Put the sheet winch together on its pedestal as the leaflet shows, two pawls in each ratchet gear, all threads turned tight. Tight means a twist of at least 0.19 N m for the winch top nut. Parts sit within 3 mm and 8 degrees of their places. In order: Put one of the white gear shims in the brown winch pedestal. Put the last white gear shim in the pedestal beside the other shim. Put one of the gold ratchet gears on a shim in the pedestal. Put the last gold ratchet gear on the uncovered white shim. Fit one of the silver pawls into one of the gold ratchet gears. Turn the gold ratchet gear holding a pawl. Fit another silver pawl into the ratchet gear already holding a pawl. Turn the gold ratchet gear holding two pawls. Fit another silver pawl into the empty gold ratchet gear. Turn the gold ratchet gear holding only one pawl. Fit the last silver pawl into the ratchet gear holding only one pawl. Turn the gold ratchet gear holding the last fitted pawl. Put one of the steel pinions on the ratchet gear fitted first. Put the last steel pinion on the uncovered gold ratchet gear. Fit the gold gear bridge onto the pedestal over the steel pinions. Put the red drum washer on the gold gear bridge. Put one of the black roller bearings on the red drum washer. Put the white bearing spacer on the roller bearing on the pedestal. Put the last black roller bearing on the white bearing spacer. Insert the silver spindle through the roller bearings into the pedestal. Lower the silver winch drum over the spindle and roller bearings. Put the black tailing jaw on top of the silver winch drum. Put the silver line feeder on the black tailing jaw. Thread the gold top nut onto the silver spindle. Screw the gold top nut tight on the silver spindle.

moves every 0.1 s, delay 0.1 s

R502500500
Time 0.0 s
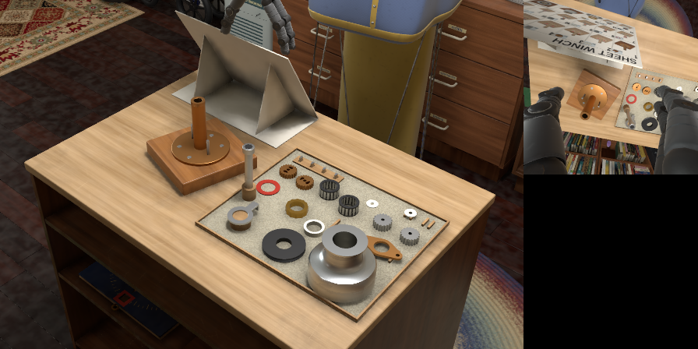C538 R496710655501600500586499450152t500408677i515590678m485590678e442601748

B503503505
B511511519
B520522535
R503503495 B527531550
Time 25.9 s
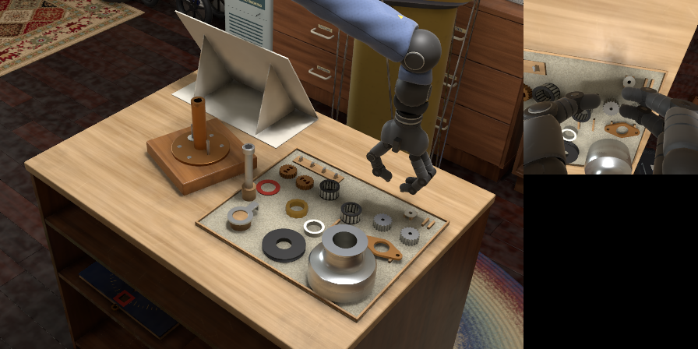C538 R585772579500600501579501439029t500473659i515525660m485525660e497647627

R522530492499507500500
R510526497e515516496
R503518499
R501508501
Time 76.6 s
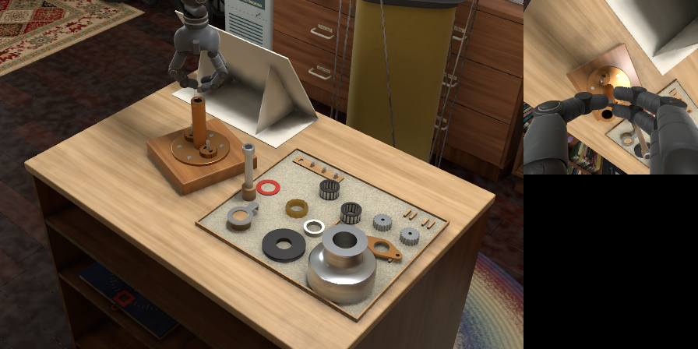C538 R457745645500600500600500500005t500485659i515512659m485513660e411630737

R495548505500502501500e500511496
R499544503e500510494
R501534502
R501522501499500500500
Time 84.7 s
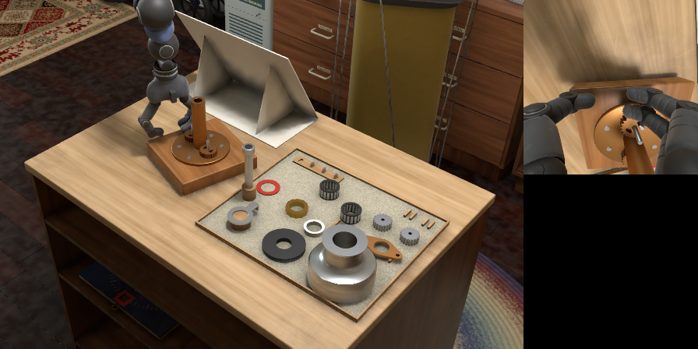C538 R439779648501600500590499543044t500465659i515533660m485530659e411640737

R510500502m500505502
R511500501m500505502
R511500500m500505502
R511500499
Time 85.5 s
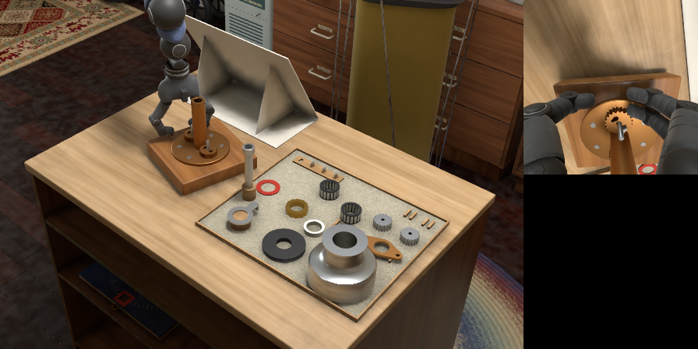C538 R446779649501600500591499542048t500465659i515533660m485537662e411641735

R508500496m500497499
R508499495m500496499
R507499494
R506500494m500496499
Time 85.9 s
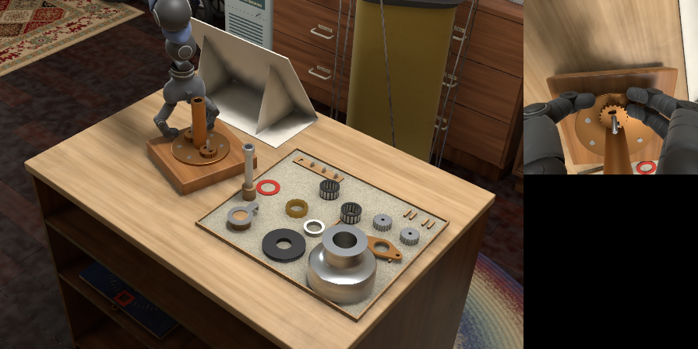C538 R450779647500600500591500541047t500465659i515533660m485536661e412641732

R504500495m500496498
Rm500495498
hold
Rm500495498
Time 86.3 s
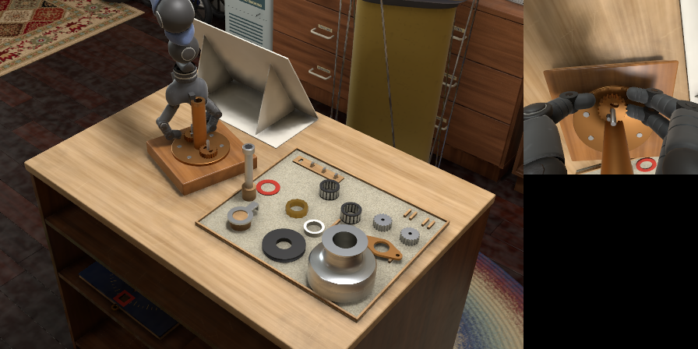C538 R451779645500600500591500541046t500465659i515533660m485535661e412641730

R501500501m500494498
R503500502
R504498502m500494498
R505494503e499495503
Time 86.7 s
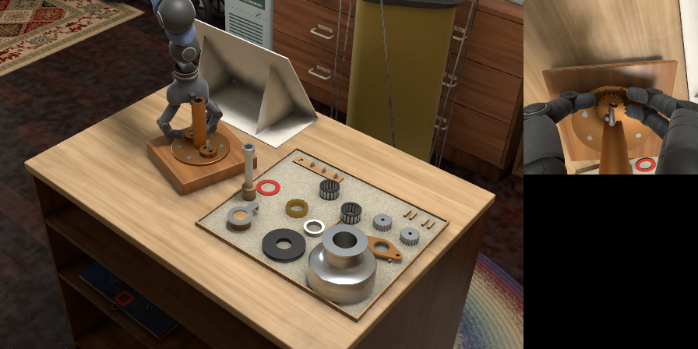C538 R452779645500600500591500541045t500465659i515533660m485532660e412641731

R505488503
R503482502
R501478503m500502501
R498476504m500504501
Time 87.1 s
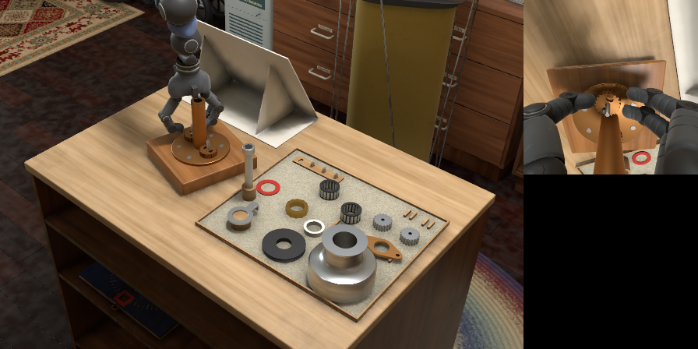C538 R452772646500600500591500541044t500465659i515533660m485529659e411638733

R497479505
R497484504m500502501
R498490503
hold
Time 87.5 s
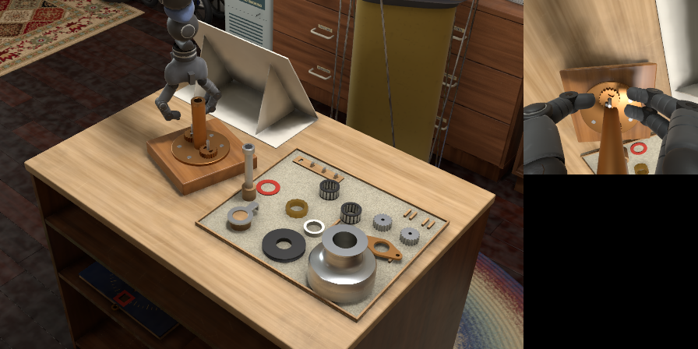C538 R451765648501600500591500541045t500465659i515533660m485533660e411637738

hold
hold
hold
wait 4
R502493500t500506500i500493500m500492500
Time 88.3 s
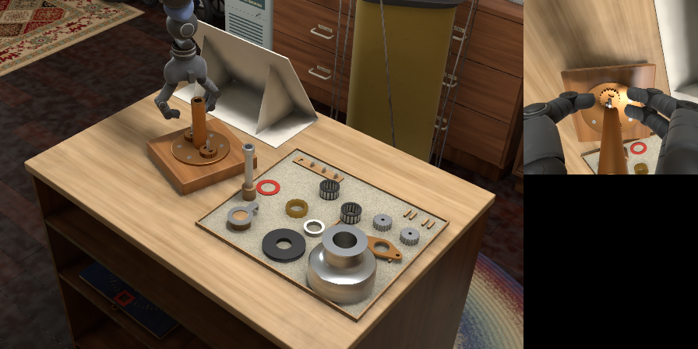C538 R451765648500600500591499541045t500465659i515533660m485533660e411637738

R503483499499499500500t500510500i500488500m500488500
R506469497499498500500t500513500i500488500m500488500
R509459494500498501500t500510500i500490500m500495500e500485500
R514456489501497501500t500507500i500495500m500495500
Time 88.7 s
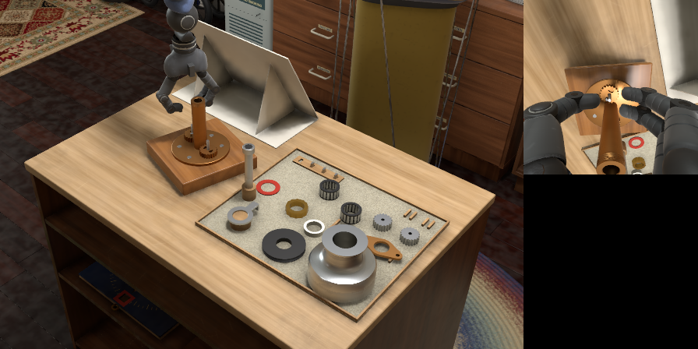C538 R452755647500600499590500543023t500476659i515522660m485522660e411633739

R521460485501495500500t500495499i500499500m500498499
R531472480501493500500t500500497i500496498m500493498
R538484476500491500500t500499500i500499500m500499500e509488461
R543499475500489500500t500505499i500497499m500497499e511490456
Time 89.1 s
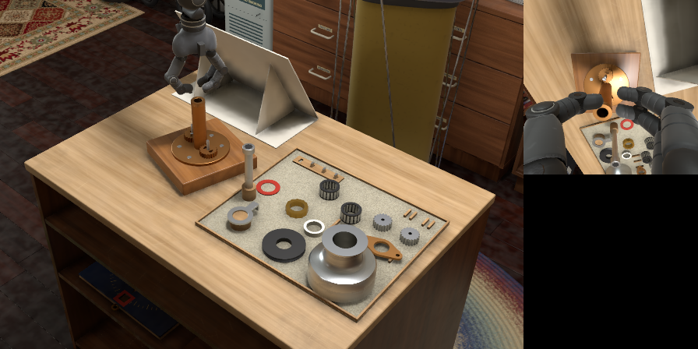C538 R462740639500600500587500550017t500477657i515517659m485517659e413628728

R545510477500489500500t500503501i500500501m500500501
R545519480500489500500t500503500i500498500m500498500
R545525483500490500500t500505498i500496499m500495499
R545528487499490500500t500501501i500501501m500501501
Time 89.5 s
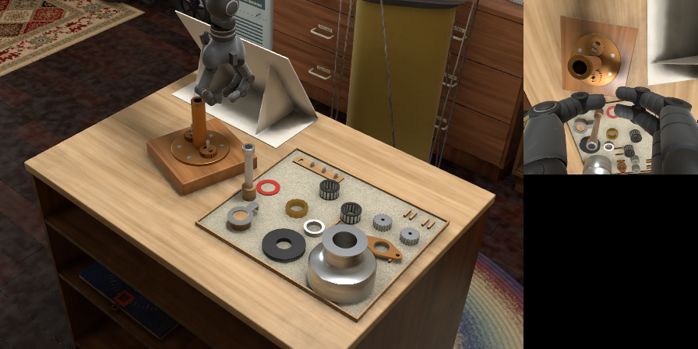C538 R481746630499600500577500564012t500481658i515516659m485516660e419628707

R545529490499490500500i500502501m500502501e517510460
R545529492499490500500e518510461
R546529494499490500500e520512461
R546529496499490500500t500499500
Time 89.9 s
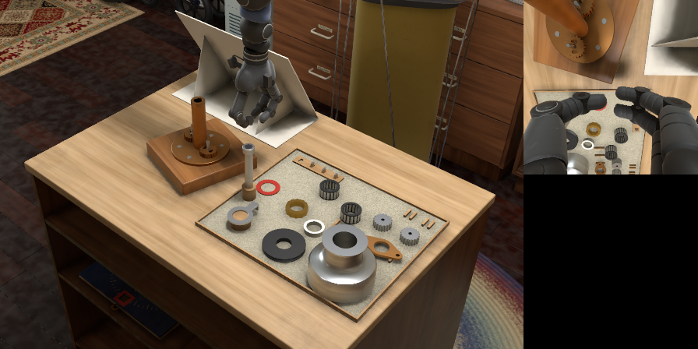C538 R500758625498600500567501574012t500482659i515517660m485516660e428633688

R546529499499490500500
R547530502499490500500
R546528504499490500500e523519468
R541526504500492499500e522516472
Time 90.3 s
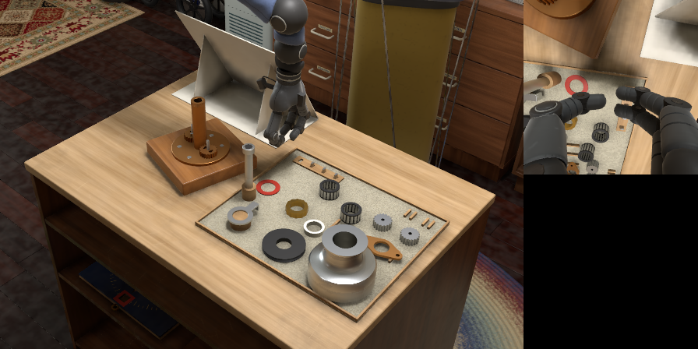C538 R519771624498600499555502583013t500481659i515517660m485516660e439641672

R533524505500493499500
R521518503
R511514503499498500500
R504506501
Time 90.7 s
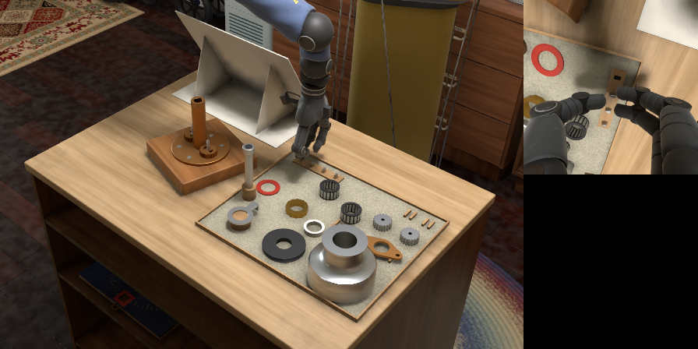C538 R531780626498600499548502588013t500481659i515517660m485516660e445647665

hold
R501500501
hold
hold
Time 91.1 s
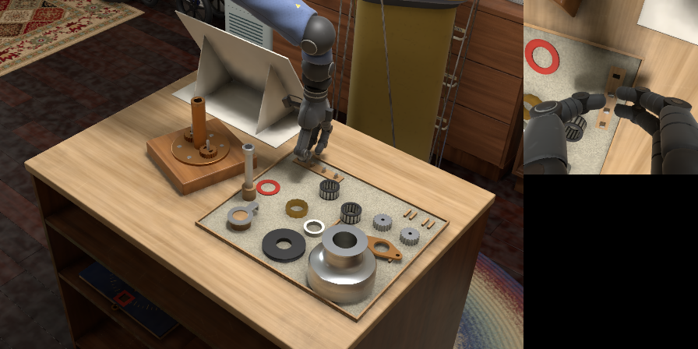C538 R531781626498600498548502588013t500481659i515517660m485516660e445647664

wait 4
R501504501
R501508501
R501513501
R501515501
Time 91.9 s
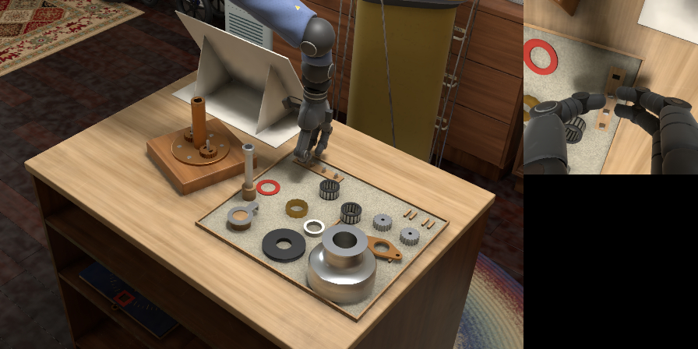C538 R531783626498600498548502588013t500481659i515517660m485516660e445649664

R501513501
R501509501
R501505501
R501503501
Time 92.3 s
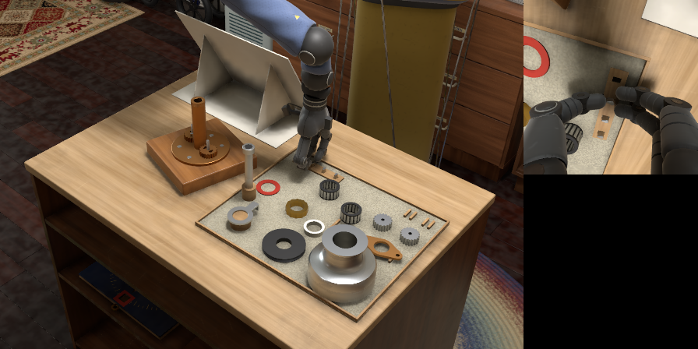C538 R531788626498600499548502588013t500481659i515517660m485516660e446652664

hold
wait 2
Rt500501500m500499500
R500500501t500503499i500498499m500498499
Rt500504500i500497500m500497500
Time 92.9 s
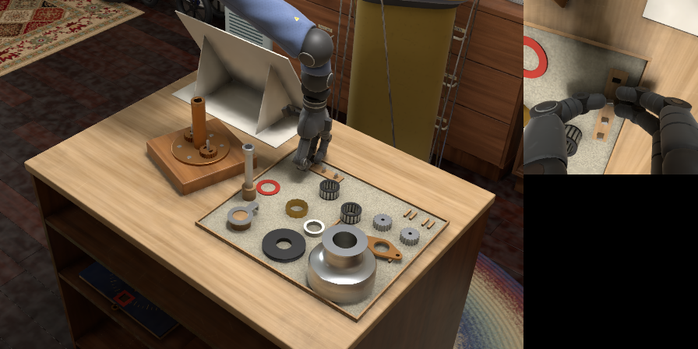C538 R531789626498600498548502588011t500482659i515517660m485516660e446652664

Rt500501500i500499500m500499500
Rt500502499i500498499m500498499
Rt500499500i500499500m500499500
Rt500502499i500498499m500498499
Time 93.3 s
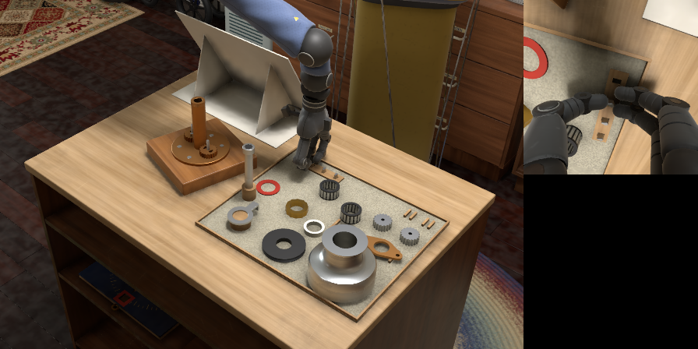C538 R531789626498600498548502588007t500485658i515514659m485514659e446652664

hold
Rt500501500i500500501m500500501
Rt500501499i500499500m500499499
Rt500502499m500498499
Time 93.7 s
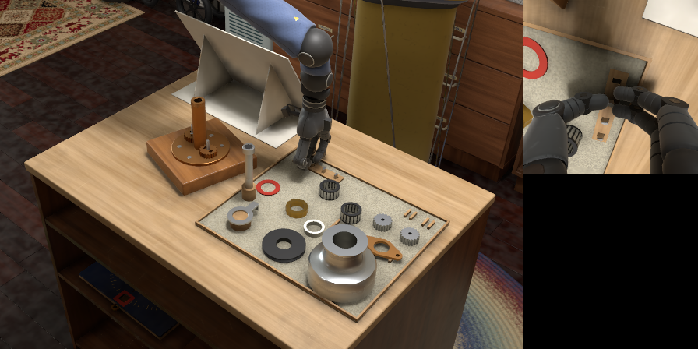C538 R531789626498600498548502588006t500485658i515513660m485513660e446652664

Ri500498499
hold
Rm500497499
hold
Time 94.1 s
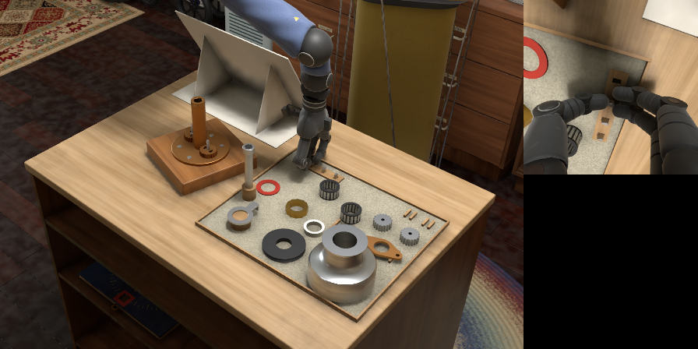C538 R531789626498600498548502588005t500486658i515512659m485513660e446652664

Rt500502499
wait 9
R501499501
R501497500
R501495500
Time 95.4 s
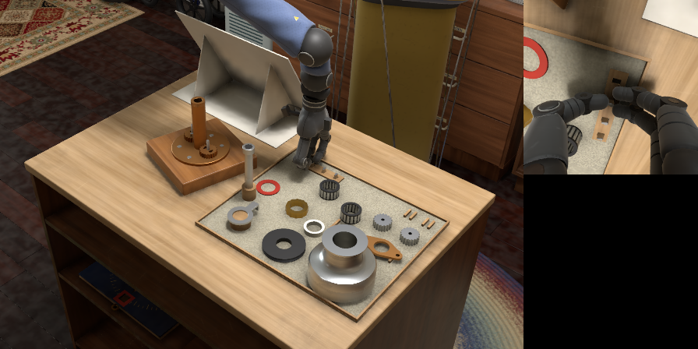C538 R531788626498600498548502588004t500485658i515512659m485513660e445652665

R501494501
R501493501
R502492501e499492500
R502492500
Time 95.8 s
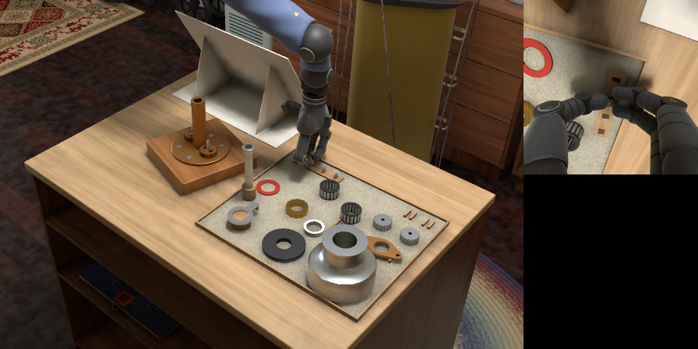C538 R531785626498600498548502588004t500485658i515512659m485513660e445650665

R501494500
R501497500
hold
R501500501
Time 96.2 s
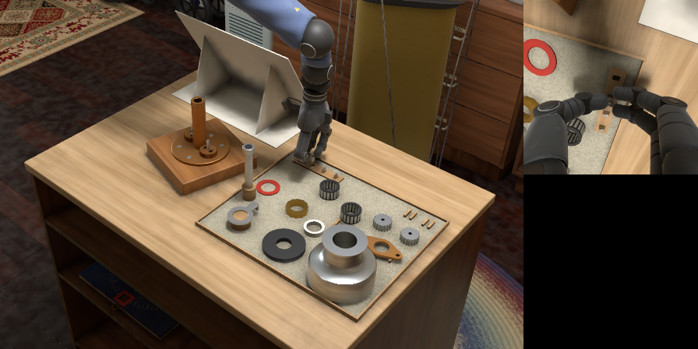C538 R531783626498600498548502588004t500485658i515512659m485513660e445648665

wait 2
R496494498500502500500
R490487494500505500500
R481477491500509500500
R472469490501512500500
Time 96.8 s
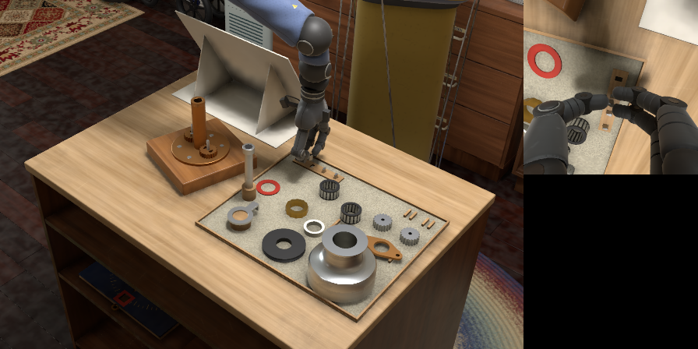C538 R528779624499600499552502585004t500485658i515512659m485513660e442645668

R465464493501513500500e477474527
R460464498500514500500e475475533
R457465502500513500500
R456468507501512500500
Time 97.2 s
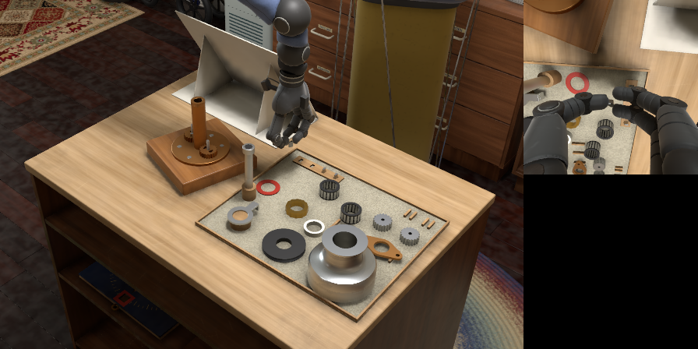C538 R512764622499600499568501573004t500485658i515512659m485513660e431635682

R456470511501511500500
R456472514500511500500e476485547
R455473517500510500500e478486549
R455474519501510501500e479490549
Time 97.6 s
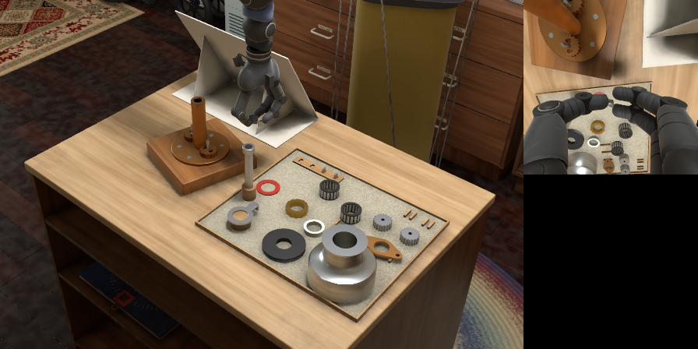C538 R492751627500600499579501561004t500485658i515512659m485513660e421629702

R455475520501509501500e481493549
R455479522501509500500e485496548
R454485524501509500500e486499550
R455492525501508501500
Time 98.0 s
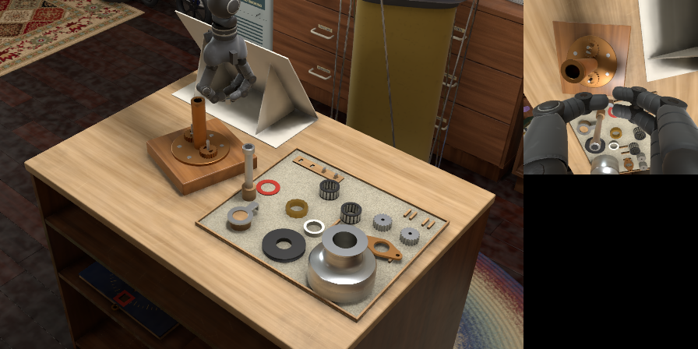C538 R472741635501600500587500550004t500485658i515512659m485513660e414627724

R460506523500507501500
R467522520500506501500
R477537515
R486546509500502501500e499512505
